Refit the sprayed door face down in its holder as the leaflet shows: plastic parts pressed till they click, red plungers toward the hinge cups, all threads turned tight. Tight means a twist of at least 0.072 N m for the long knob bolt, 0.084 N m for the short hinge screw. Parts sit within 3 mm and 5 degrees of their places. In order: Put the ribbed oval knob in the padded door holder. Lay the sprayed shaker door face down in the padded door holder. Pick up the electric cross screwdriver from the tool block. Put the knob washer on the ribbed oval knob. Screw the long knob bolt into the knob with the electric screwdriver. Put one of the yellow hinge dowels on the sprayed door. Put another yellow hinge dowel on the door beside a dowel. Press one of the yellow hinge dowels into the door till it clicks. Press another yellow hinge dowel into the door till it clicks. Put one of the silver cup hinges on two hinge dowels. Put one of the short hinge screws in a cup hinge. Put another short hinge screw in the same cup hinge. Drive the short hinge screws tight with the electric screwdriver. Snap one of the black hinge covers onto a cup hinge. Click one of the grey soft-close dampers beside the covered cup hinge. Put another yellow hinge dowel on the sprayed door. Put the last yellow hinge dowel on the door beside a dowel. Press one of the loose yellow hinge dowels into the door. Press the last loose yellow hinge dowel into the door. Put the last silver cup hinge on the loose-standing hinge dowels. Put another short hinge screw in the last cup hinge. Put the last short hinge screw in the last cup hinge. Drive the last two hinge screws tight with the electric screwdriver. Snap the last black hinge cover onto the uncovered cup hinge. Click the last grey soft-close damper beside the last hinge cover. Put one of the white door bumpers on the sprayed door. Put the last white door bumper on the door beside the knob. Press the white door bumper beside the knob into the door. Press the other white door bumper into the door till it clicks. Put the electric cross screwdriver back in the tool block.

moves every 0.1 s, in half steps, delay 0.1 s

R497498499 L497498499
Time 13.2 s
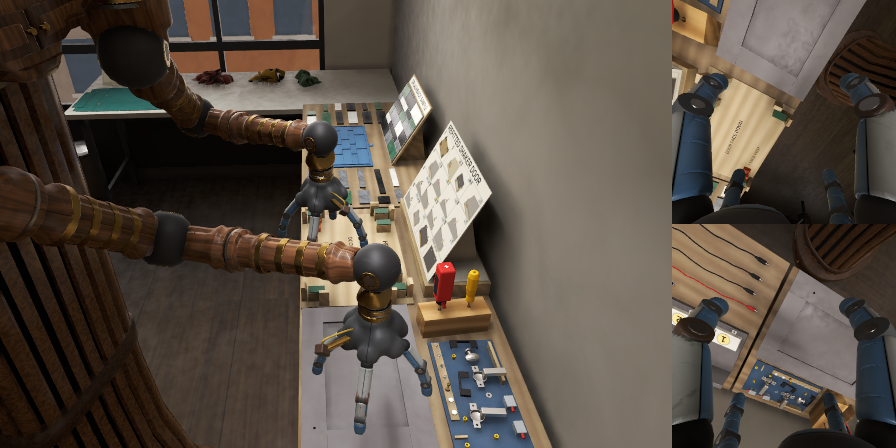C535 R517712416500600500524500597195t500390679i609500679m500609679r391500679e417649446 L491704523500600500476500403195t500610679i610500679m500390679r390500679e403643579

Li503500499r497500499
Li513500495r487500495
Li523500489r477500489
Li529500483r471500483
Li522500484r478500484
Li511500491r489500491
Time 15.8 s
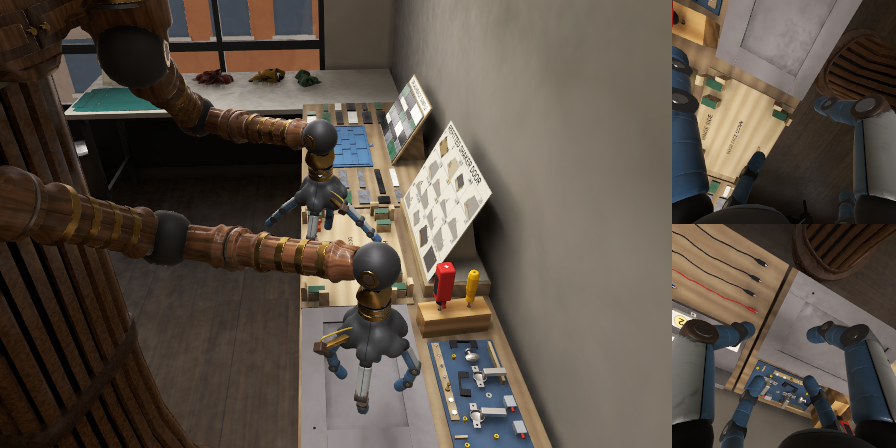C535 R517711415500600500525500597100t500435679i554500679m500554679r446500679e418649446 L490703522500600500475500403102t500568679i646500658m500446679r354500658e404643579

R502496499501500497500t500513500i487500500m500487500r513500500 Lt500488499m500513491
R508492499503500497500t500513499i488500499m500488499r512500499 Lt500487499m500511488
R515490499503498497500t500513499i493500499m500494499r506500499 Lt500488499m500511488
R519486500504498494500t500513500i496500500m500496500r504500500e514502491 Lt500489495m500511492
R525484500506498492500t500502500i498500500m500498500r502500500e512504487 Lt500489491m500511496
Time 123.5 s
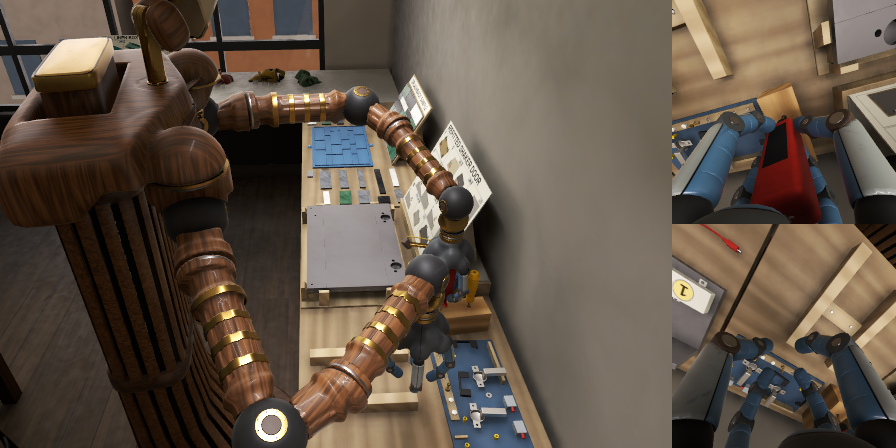C535 R543734437500600501514499599050t500465679i535500679m500535679r466500679e475672358 L572741512500600500446500584038t500530677i529499677m498472677r471500677e515642596

R519498517
R519498517 Li464505477m506535477
R515498512
R507498508
hold
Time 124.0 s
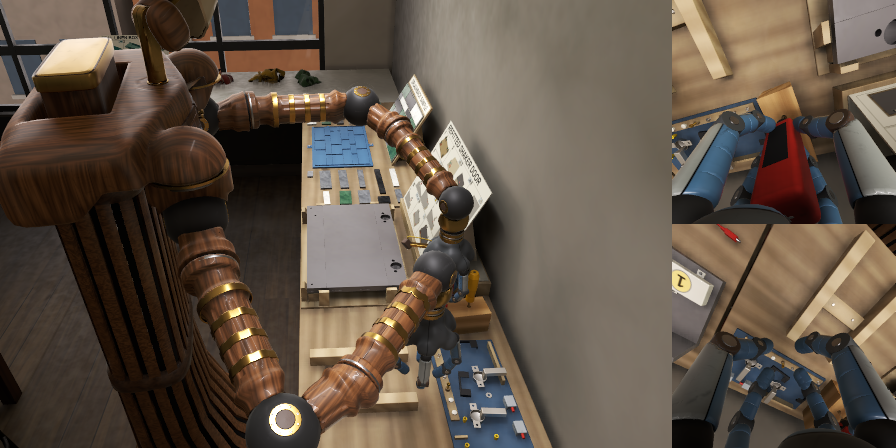C535 R547734440499600501514500599050t500465679i535500679m500535679r466500679e480672361 L572741512500600500446500584038t500530677i529499677m499472677r472500677e515642595

hold
hold
hold
Rt500496501i506500502m500504501r493500502
Rt500478506i525500506m500522506r470500507
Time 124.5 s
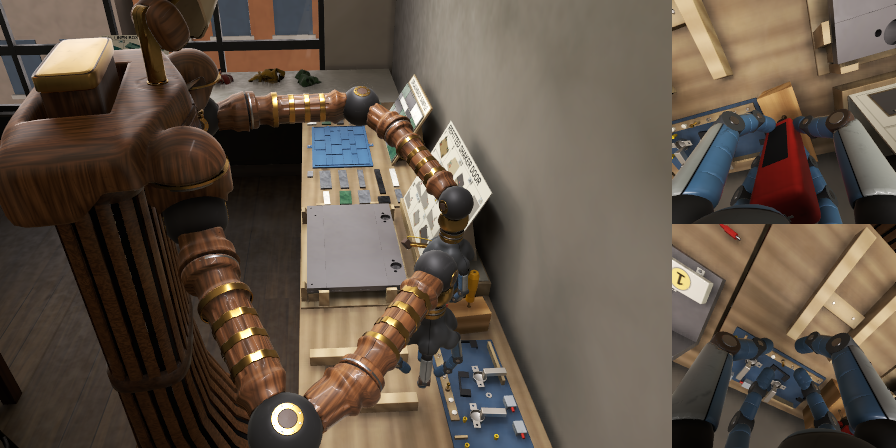C535 R548734440500600501514499599050t500465679i535500679m500535679r466500679e480672361 L572741512500600500446500584038t500530677i529499677m499472677r472500677e515642595

Rt500456506i574500500m500548506r435500503
Rt500439500i595500482m500561500r416500488
Rt500453495i577500474m500552494r431500479
Rt500472494m500530493r460500481 Lt499474485i463505477m506535477r538496475
Rt500487496
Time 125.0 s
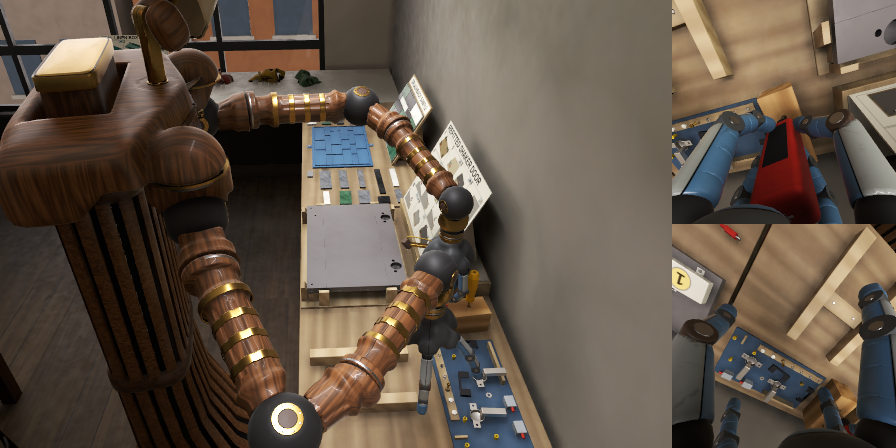C535 R548734440500600501514499599186t500397681i637500666m500603682r373500671e480672361 L572741512500600500446500584038t500530677i529499677m499472677r472500677e515642596

Ri506500495r487500490
Rt500498499r489500492
Rt500501500
R496494501 L499484503
R496488501 L499464503
